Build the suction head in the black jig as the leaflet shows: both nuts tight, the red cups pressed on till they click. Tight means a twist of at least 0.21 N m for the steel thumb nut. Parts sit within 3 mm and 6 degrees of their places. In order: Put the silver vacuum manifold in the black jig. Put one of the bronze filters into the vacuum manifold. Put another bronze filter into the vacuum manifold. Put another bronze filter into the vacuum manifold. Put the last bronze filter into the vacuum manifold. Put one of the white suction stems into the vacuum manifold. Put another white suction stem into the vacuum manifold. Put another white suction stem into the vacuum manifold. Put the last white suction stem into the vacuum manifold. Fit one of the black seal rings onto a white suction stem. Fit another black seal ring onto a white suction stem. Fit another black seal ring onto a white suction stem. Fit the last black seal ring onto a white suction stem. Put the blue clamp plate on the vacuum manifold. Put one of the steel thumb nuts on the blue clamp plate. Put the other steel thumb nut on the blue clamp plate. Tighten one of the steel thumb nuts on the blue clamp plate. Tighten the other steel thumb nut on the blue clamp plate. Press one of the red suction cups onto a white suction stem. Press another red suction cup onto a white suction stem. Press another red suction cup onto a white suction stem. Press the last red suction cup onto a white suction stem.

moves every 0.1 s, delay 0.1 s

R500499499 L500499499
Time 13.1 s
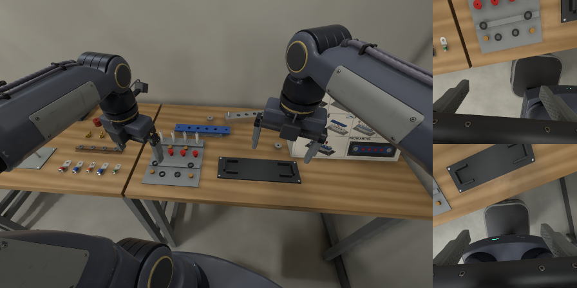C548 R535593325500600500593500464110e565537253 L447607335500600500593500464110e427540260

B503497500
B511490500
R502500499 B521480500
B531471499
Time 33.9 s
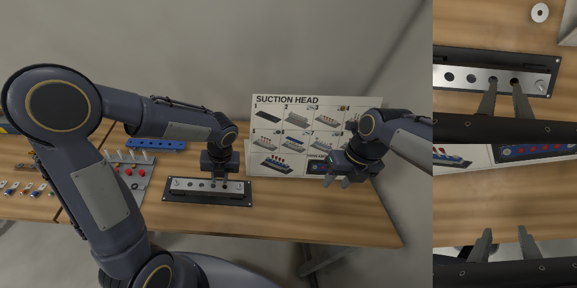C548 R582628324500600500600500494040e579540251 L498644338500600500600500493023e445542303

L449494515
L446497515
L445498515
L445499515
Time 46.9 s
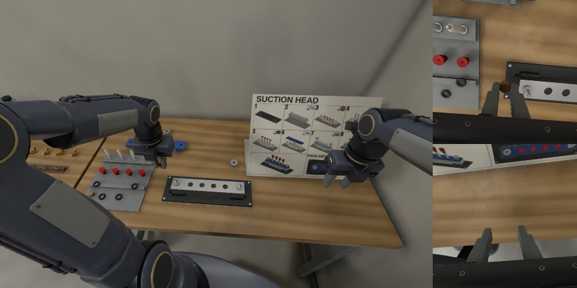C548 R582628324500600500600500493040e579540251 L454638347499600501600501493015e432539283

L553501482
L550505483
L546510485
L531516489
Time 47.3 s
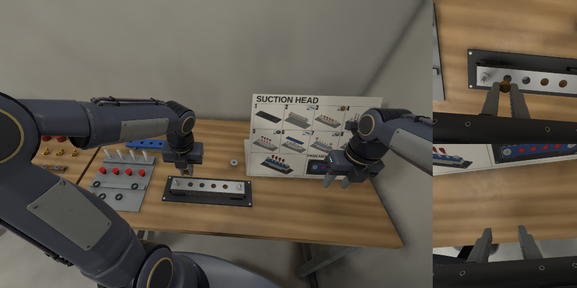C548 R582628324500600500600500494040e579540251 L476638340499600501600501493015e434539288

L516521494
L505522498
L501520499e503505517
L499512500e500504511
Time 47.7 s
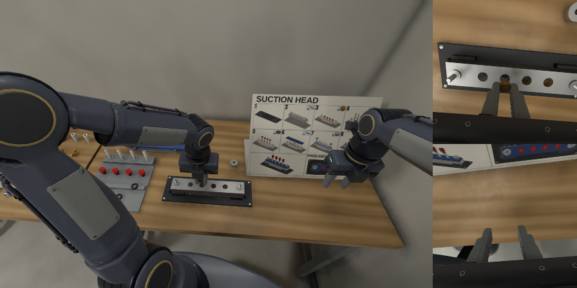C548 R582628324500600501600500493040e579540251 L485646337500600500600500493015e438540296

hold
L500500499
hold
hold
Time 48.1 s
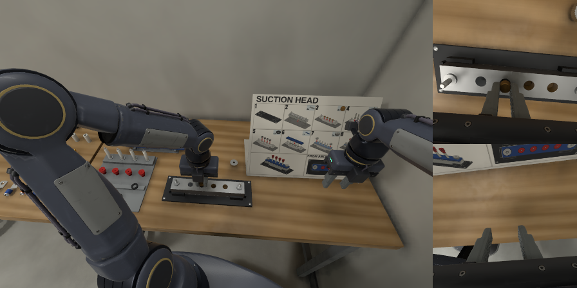C548 R582628324500600500600500494040e579540251 L485650337500600500600500493015e438541299

L500502499
L500505498
L500506498
L500505499
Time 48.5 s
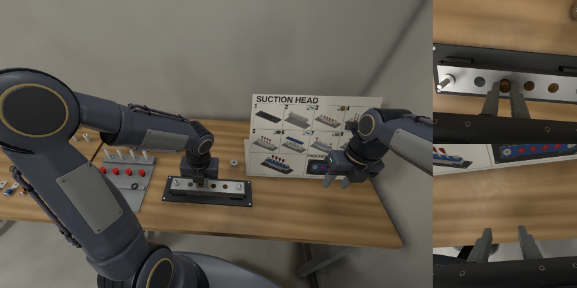C548 R582628324500600500600500494040e579540251 L485651337500600500600500493015e439541299

L500504499
R500500499
hold
hold
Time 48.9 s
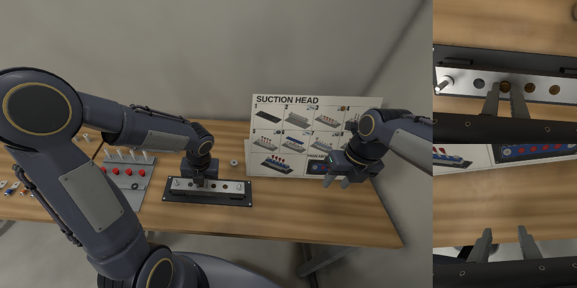C548 R582628324500600500600500494040e579540251 L486652337500600501600500493015e439542300

L500499499
hold
hold
hold
L500499499500500500514
L500499499500500500509
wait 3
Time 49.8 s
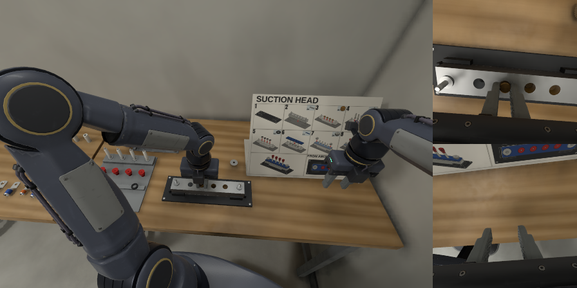C548 R582628324500600500600500494040e579540251 L485652337500600500600500493020e439542300

hold
hold
L499489499
L497475498500498500500
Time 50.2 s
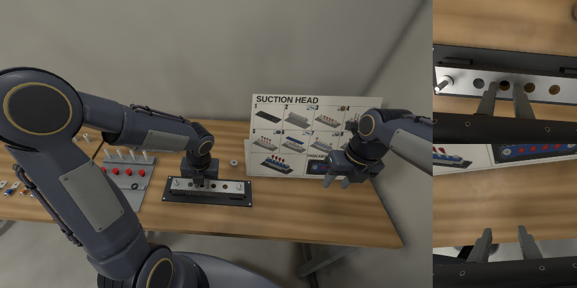C548 R582628324500600500600500494040e579540251 L485652337500600500600500493024e439542300

L485469498500495500500
L470472498500493500500
L455483498500491500500
L446492497500490500500
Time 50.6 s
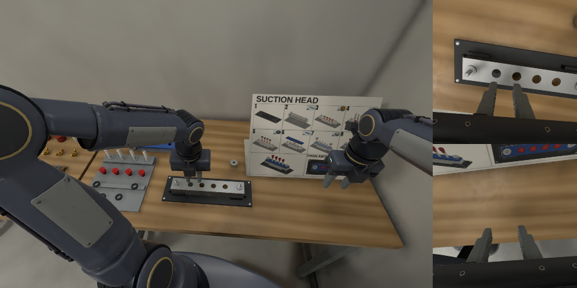C548 R582628324500600500600500494040e579540251 L477641337500600501600500500024e434540289

L443501496500489500500
L441505497500489500500
L442508497500489500500
L443509497500489501500
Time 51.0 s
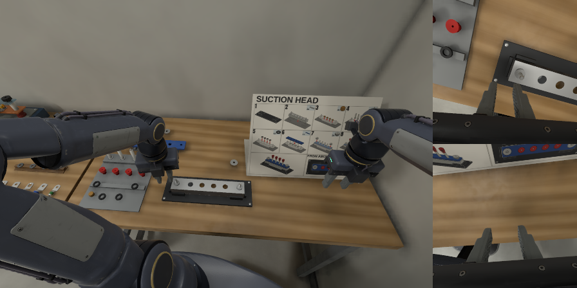C548 R582628324500600500600500494040e579540251 L454641336501600500599499516024e431538276

L442510497500489501500
L442511497500489501500
L444511497500490501500
L442511497500489501500
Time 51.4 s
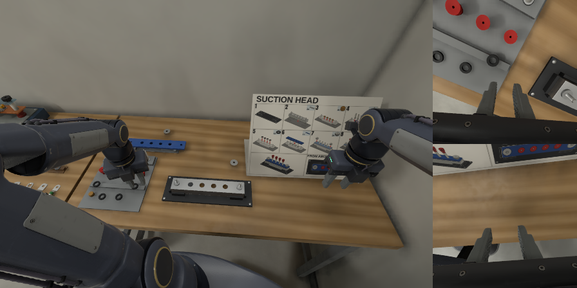C548 R582628324500600500600500494040e579540251 L431646335501600500595499531024e432538273

L442511497500489500500
L442510497500489500500
L445509497500490501500
L447507497500490501500
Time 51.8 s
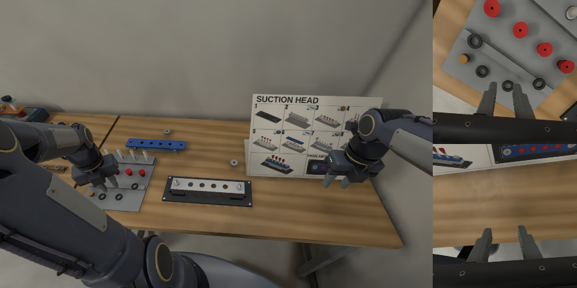C548 R582628324500600500600500494040e579540251 L407650334501600500589499545024e432539280

L455505497500492501500
L467503497500494501500
L482501498
hold
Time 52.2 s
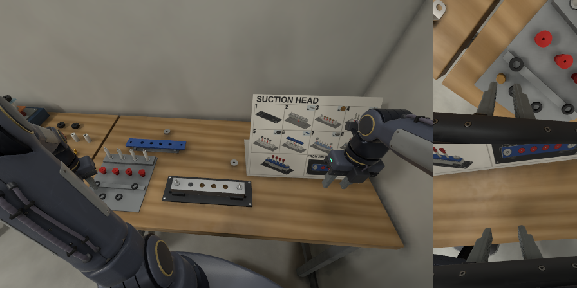C548 R582628324500600500600500494040e579540251 L392652333500600500584500554024e429541289

L499499499
hold
L500500499501499500500
L501506499
L500513499500500500500
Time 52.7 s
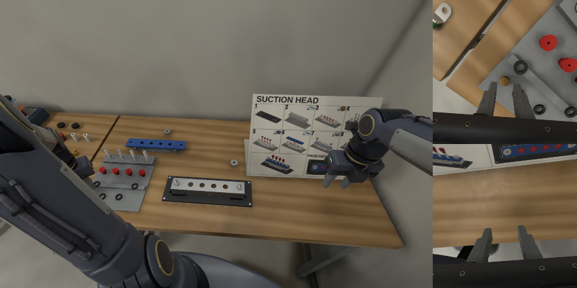C548 R582628324500600500600500493040e579540251 L390653333500600500584500555024e429542290

L500517500
L500515500
L500509499
hold
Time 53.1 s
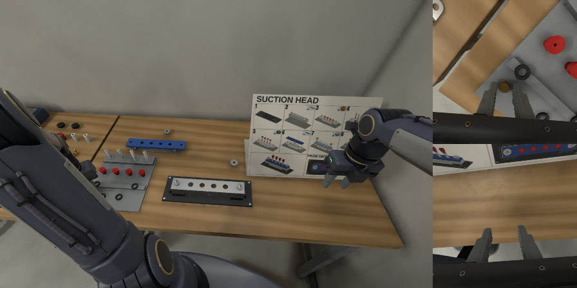C548 R582628324500600500600500494040e579540251 L390659333500600500584500555024e427544294

hold
L501499499500500500476
hold
hold
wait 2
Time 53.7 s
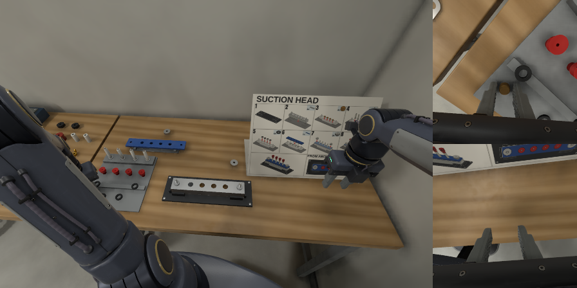C548 R582628324500600500600500494040e579540251 L390660333500600500584500555024e427544295

hold
L500498499
L501489499
L503478500500501500500
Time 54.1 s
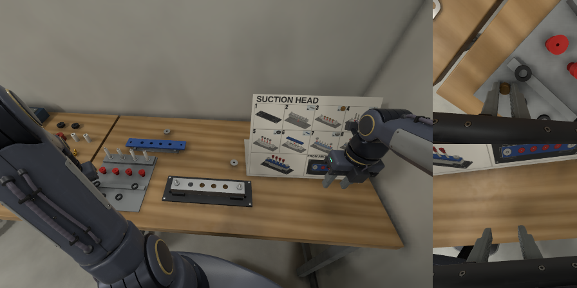C548 R582628324500600500600500494040e579540251 L390660333500600500584500555015e427544294

L515472500501504500500
L530473501501508500500
L543478502500510500500
L549481502499511500500
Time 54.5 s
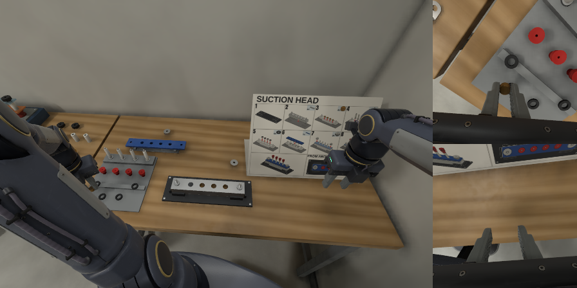C548 R582628324500600500600500494040e579540251 L396650334500600501587500550015e430540285

L553484502500511500500
L553486502500511499500
L554488502500511499500
L555489503500512499500
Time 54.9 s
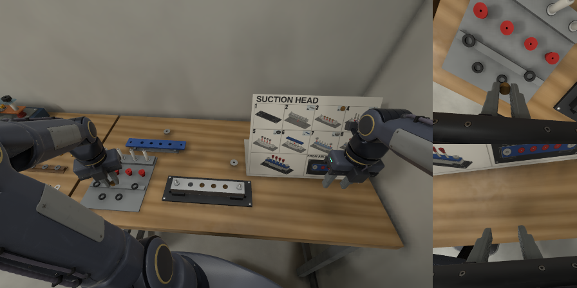C548 R582628324500600500600500494040e579540251 L416643335500600500593500536015e432538274

L554491502500511500500
L554492503500511500500
L555493502500511499500
L554495503500511499500
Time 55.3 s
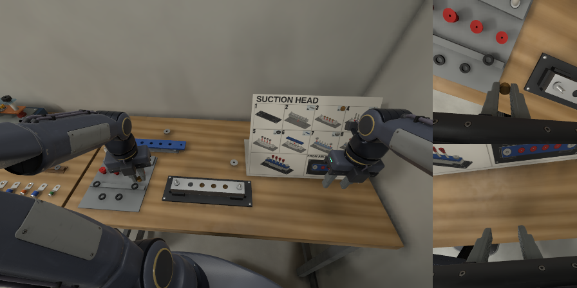C548 R582628324500600500600500494040e579540251 L436640336499600500597501522015e431538271

L556497502500512499500
L556499503500512499500
L552503503500511499500
L546507502500509499500
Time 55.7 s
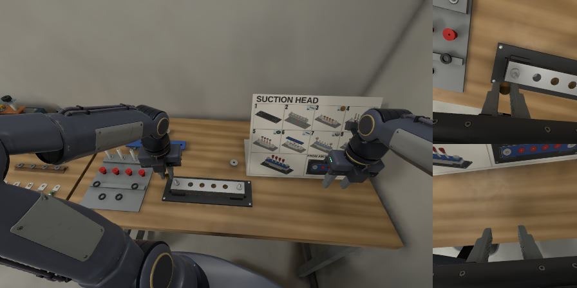C548 R582628324500600500600500494040e579540251 L462638338500600500600500504015e431539278

L533514501500507499500
L516519500500504499500
L505522500
L501521500501501500500
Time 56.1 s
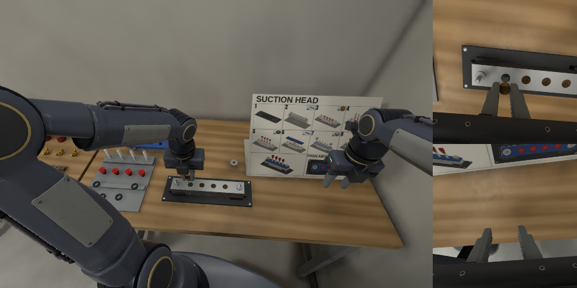C548 R582628324500600501600500493040e579540251 L475644339500600500600500493015e434540290

L499513499
L499505499
hold
hold
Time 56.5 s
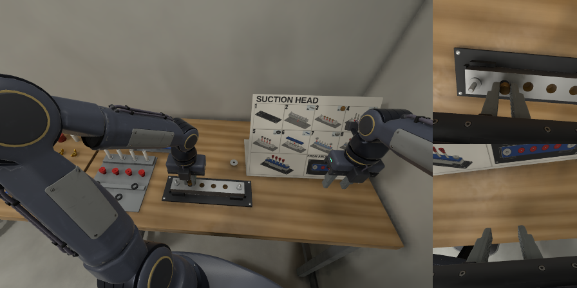C548 R582628324500600500600500494040e579540251 L476650339500600500600500493015e436540294

hold
hold
hold
L499500500
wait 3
L500502498
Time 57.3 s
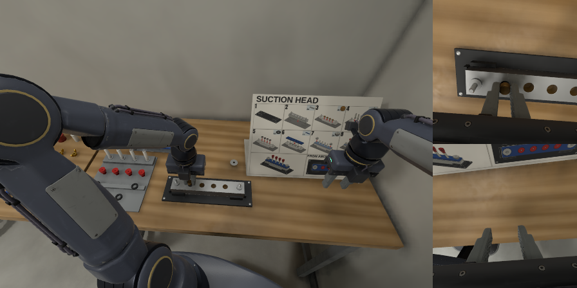C548 R582628324500600500600500494040e579540251 L475650339500600500600500493015e436540294

L500505498
L500507499
L499506499
hold
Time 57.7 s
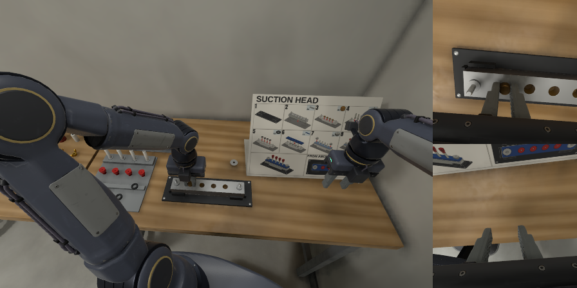C548 R582628324500600500600500494040e579540251 L475652339500600500600500493015e436541295

hold
L500499499
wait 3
L500500499500500500515
L500500500500500500508
hold
hold
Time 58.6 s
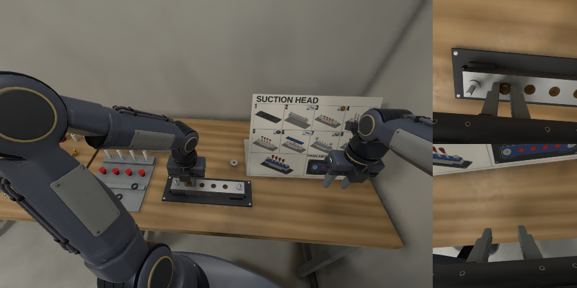C548 R582628324500600500600500494040e579540251 L476652339500600500600500493017e436541296

L499499499
L498489499
L496476501
L487467508
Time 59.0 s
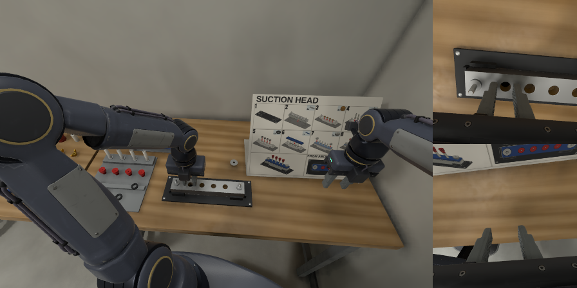C548 R582628324500600500600500494040e579540251 L475651339500600500600500493023e436541294

L475465516
L464470523
L459478527
L457486529
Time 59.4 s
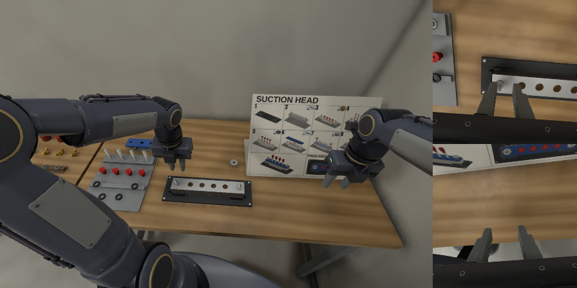C548 R582628324500600500600500494040e579540251 L464637347500600500600500493023e433539286

L455491530
L454496530
L454501530
L457506528
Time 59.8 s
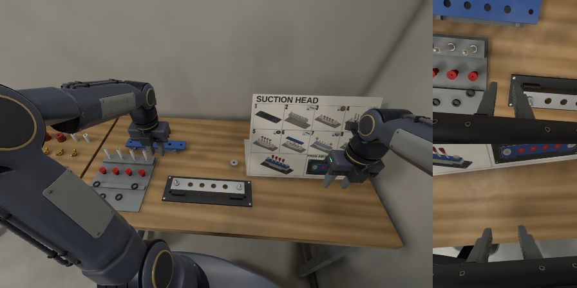C548 R582628324500600501600500494040e579540251 L446634359501600500600499493023e432540289

L460511526
L470515520
L482516512
L492511504
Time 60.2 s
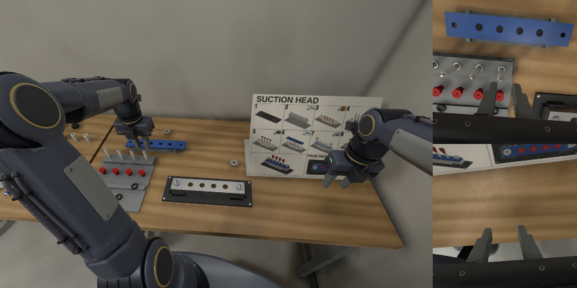C548 R582628324500600500600500494040e579540251 L431639369501600500600499493023e432543298

hold
hold
L501499499
hold
hold
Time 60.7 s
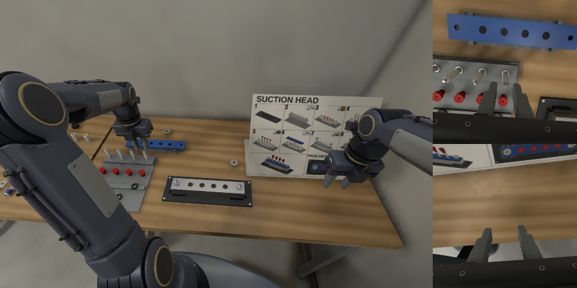C548 R582628324500600500600500494040e579540251 L430641370500600500600500493023e431544301

L501499499
hold
L501499499
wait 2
L500509499
L500519499
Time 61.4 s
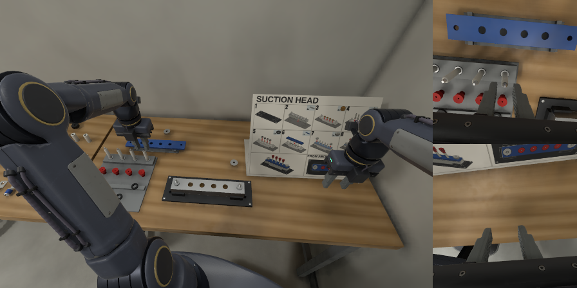C548 R582628324500600500600500494040e579540251 L430641370500600500600500493023e431544301

L500525498
L501523498
L500520499
L500516499
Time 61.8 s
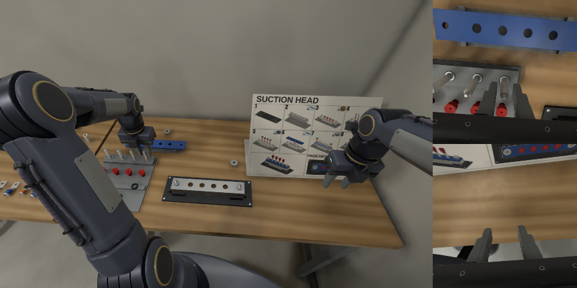C548 R582628324500600500600500494040e579540251 L430651370500600500600500493023e431546305

L500510499
hold
hold
L500498499500500500476
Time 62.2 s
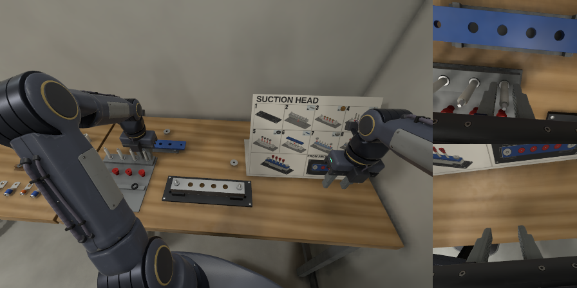C548 R582628324500600500600500494040e579540251 L430655370500600500600500493023e431548308

hold
hold
hold
hold
hold
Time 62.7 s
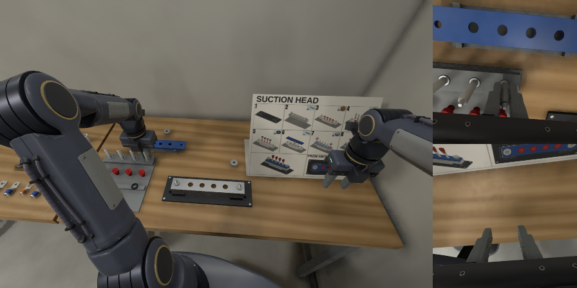C548 R582628324500600500600500494040e579540251 L430654370500600500600500493011e431548307

L500497499
L500486499
L502474498
L510469494
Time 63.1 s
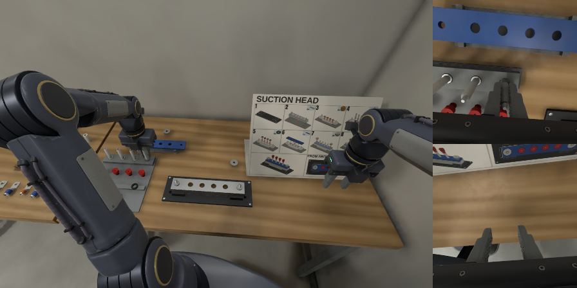C548 R582628324500600500600500494040e579540251 L430651370500600500600500493011e431547306

L521471490
L534475485
L543480481
L547484478
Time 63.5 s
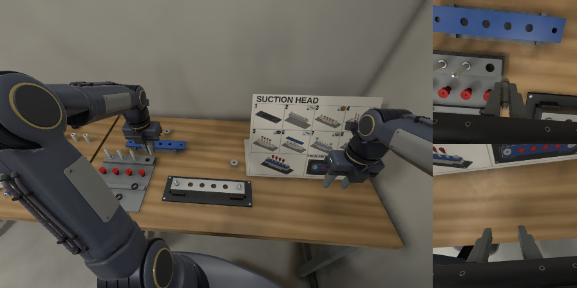C548 R582628324500600500600500494040e579540251 L440640365500600500600500493011e433543298

L548487477
L550488477
L549490478
L549492478
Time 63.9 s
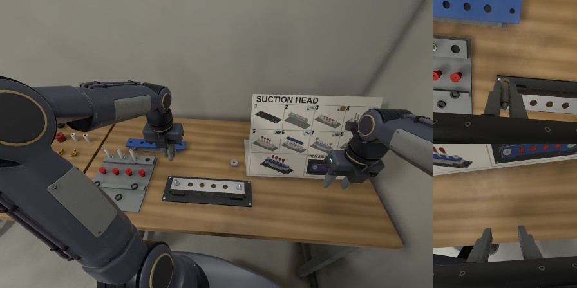C548 R582628324500600500600500493040e579540251 L458635358500600500600500493011e434540292

L550493477
L550495477
L549496477
L549499477
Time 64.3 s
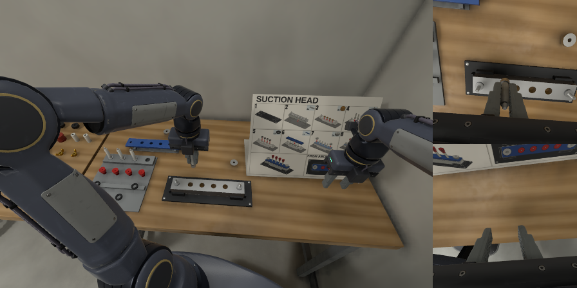C548 R582628324500600500600500493040e579540251 L481633348500600500600500493011e436540292

L549501478
L546505479
L540509482
L526516488
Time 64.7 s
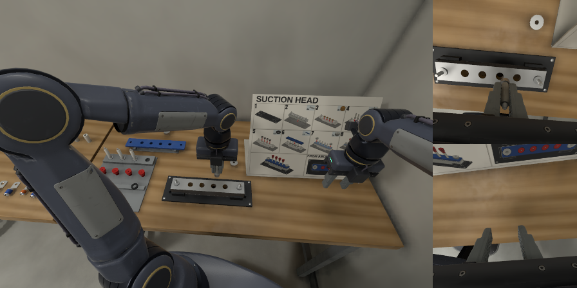C548 R582628324500600500600500494040e579540251 L500634339499600500600501493011e442540297

L512521493
L503523497e506505514
L500519499
L499511500
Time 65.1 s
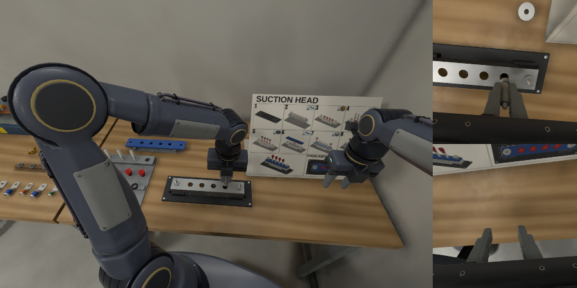C548 R582628324500600501600500494040e579540251 L505642337500600500600500493011e447541303

hold
L500500499
hold
hold
L499503499
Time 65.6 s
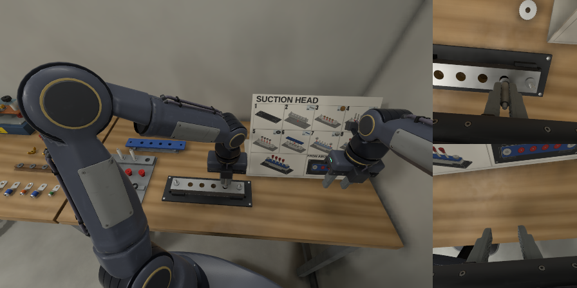C548 R582628324500600500600500494040e579540251 L505644337500600500600500493011e448542305

L499506499
L499508499
L500508499
L500509499
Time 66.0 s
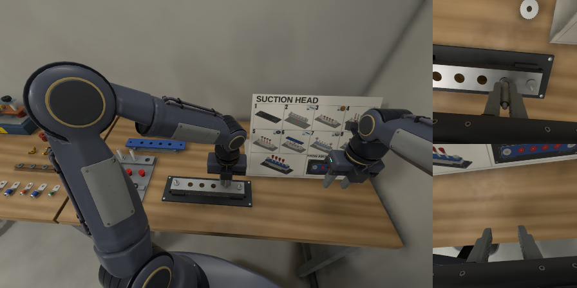C548 R582628324500600501600500494040e579540251 L505647337500600500600500493011e449543306

L500508499
hold
hold
hold
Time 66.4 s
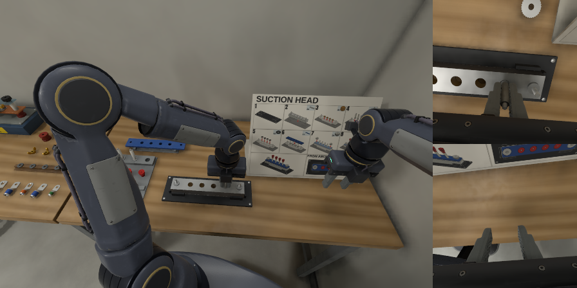C548 R582628324500600500600500494040e579540251 L505650337500600500600500493011e450543308

L500500499500500500514
L500500499500500500511
hold
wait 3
L499491499
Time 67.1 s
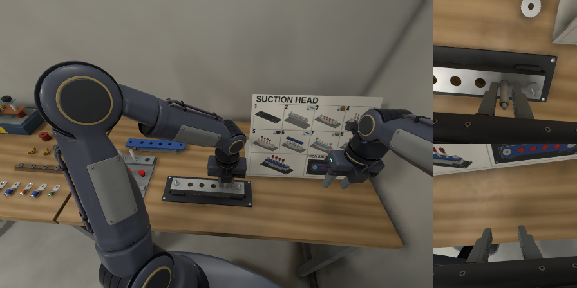C548 R582628324500600500600500493040e579540251 L505650337500600500600500493022e450543308

L499476499
L500463500
L499458500
L491461502
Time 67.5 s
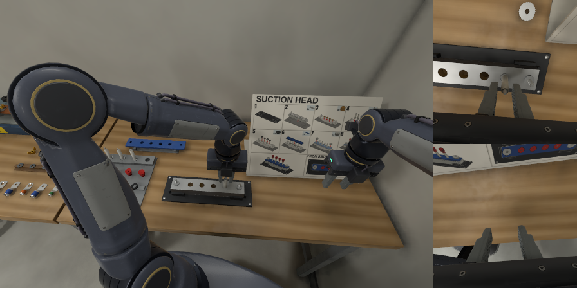C548 R582628324500600500600500494040e579540251 L505639337500600500600500493022e447542304

L478471507
L463483512500500500503
L452490516
L446494517
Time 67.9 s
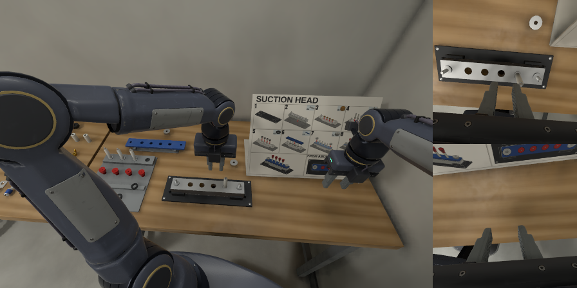C548 R582628324500600500600500494040e579540251 L495629340500600500600500492022e440540295

L445497518
L444499519
L445501519
L445502518
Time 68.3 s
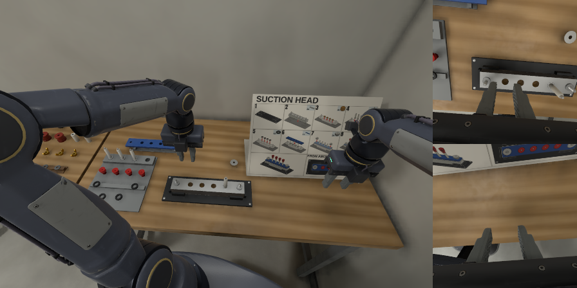C548 R582628324500600500600500494040e579540251 L472628348501600500600499492025e434539287

L444502518
L445503518
L446504518
L444506519
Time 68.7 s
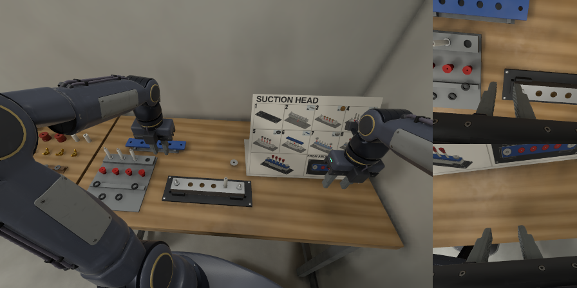C548 R582628324500600501600500494040e579540251 L450629356501600500600499492025e433539286

L445507518
L446508518
L446509518
L447511517
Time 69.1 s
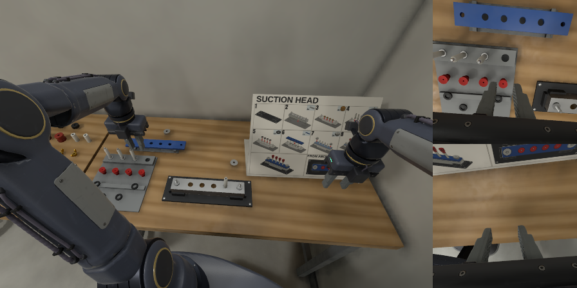C548 R582628324500600501600500494040e579540251 L427632364501600500600499492025e432541292

L448514517
L458515514
L472516509
L485512504
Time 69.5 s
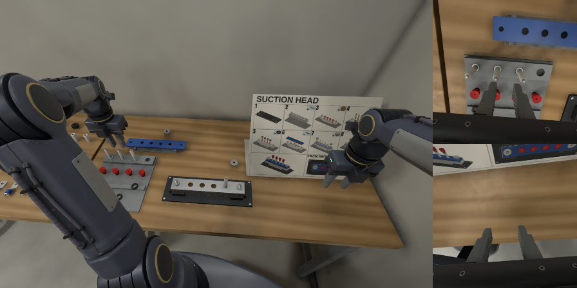C548 R582628324500600501600500494040e579540251 L409638370501600500600499492025e429546302

L494506501
hold
hold
hold
L501508499
